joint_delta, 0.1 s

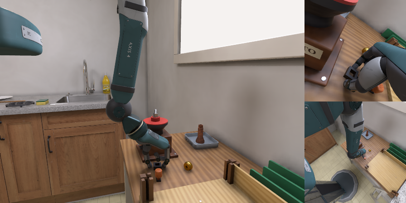R joints 10 83 109 -49 12, 481 -55 865, 4 12 -99, 94 -34 0, 19, tips 15 23 124, 15 70 125, 7 44 74. Torso joints 936. Base. Camera 271 -562 1189, 35 92 -19, 93 -36 -1

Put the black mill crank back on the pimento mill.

R500500500500500494t500504500i500495500m500500500 B500500500
